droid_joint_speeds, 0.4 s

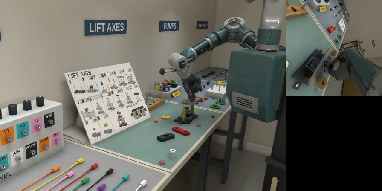R joints 113 14 -123 103 -81 101 -45, 451 -81 115, -32 -16 -93, 45 -89 0, 9, tips 17 29 124, 17 62 126, 6 45 63, -10 43 56, -22 42 51. Torso joints 693. Base. Camera -512 930 504, 78 -57 -27, -58 -81 5

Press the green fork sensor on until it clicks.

[0.02, 0.02, 0.01, 0.03, -0.01, -0.02, 0.03, 0.90, -0.002, 0.001, 0.000, -0.001, 0.003, 0.000, 0.000, -0.006, 0.020, 0.001, -0.008, 0.018, 0.002, -0.006, 0.015, 0.000, 0.000, 0.000, 0.000]
